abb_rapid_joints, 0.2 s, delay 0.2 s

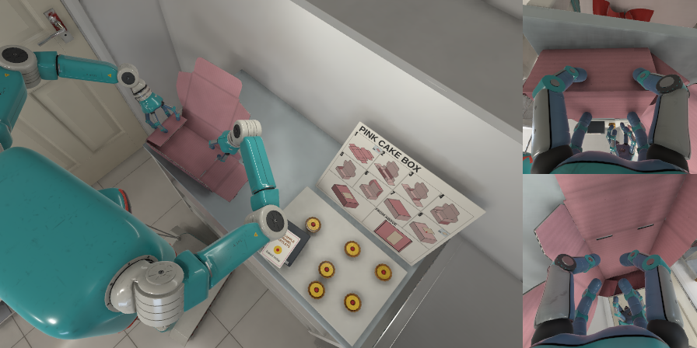R joints 54 28 -46 78 82 -79 -73, 492 -60 941, -10 52 -85, -48 72 50, 39, tips 0 -26 123, 26 0 123, 0 26 123, -26 0 123. L joints 73 56 -89 88 -61 49 70, 483 185 929, -4 -51 -86, 76 54 -36, 80, tips 0 47 123, 46 0 123, 0 -47 123, -46 0 123. Torso joints 522. Base. Camera 115 -464 1886, 36 22 -91, 53 -85 0
T_ROB_R: MoveAbsJ [53.7,27.8,-45.5,78.5,81.9,-79.2,-73.5], vmax, fine, tool0;
T_ROB_R: g_MoveTo 38.5;
T_ROB_R: Set_thumb [0.0,-25.7,122.9];
T_ROB_R: Set_index [26.1,0.0,122.7];
T_ROB_R: Set_middle [0.0,26.2,122.6];
T_ROB_R: Set_ring [-26.0,0.0,122.7];
T_ROB_L: MoveAbsJ [72.7,56.2,-89.2,88.2,-61.5,48.6,69.9], vmax, fine, tool0;
T_ROB_L: g_MoveTo 80.4;
T_ROB_L: Set_thumb [0.0,46.6,123.3];
T_ROB_L: Set_index [46.3,0.0,123.1];
T_ROB_L: Set_middle [0.0,-47.2,123.2];
T_ROB_L: Set_ring [-45.9,0.0,122.9];
Set_torso [521.9];
Set_base [0.0,0.0,0.0];

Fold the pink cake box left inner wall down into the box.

T_ROB_R: MoveAbsJ [56.4,23.2,-37.4,47.2,94.2,-81.2,-93.3], vmax, fine, tool0;
T_ROB_R: g_MoveTo 38.6;
T_ROB_R: Set_thumb [0.0,-25.8,122.9];
T_ROB_R: Set_index [26.4,0.0,122.8];
T_ROB_R: Set_middle [0.0,26.3,122.6];
T_ROB_R: Set_ring [-25.9,0.0,122.7];
T_ROB_L: MoveAbsJ [72.7,56.0,-89.5,88.0,-61.8,48.8,70.0], vmax, fine, tool0;
T_ROB_L: g_MoveTo 79.9;
T_ROB_L: Set_thumb [0.0,46.8,123.3];
T_ROB_L: Set_index [46.6,0.0,123.1];
T_ROB_L: Set_middle [0.0,-46.5,123.7];
T_ROB_L: Set_ring [-44.6,0.0,122.9];
Set_base [-0.1,0.0,0.0];
